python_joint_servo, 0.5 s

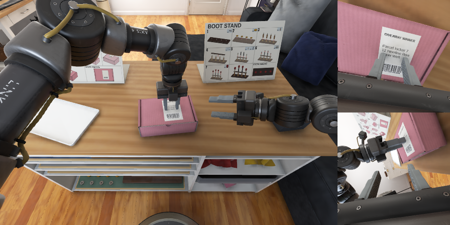R joints 57 64 -69 126 -20 4 -19, 482 -154 185, 34 89 -31, -11 -29 -95, 59. L joints 105 -9 -120 70 -64 24 -2, 568 -12 95, 0 0 -100, 12 -99 0, 36. Torso joints 651. Base. Head 0 50. Camera 127 0 582, 64 0 -77, 0 -100 0
right.servo_j([0.996, 1.124, -1.209, 2.201, -0.357, 0.065, -0.327])
right.gripper.move(0.059)
left.servo_j([1.827, -0.149, -2.095, 1.225, -1.114, 0.421, -0.042])
left.gripper.move(0.036)
torso.move(0.651)
base.move(0.000, 0.000, 0.000)
head.move(-0.001, 0.874)

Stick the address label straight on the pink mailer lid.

right.servo_j([0.992, 1.121, -1.211, 2.198, -0.354, 0.064, -0.332])
left.servo_j([1.826, -0.117, -2.049, 1.413, -1.103, 0.328, 0.099])
torso.move(0.652)
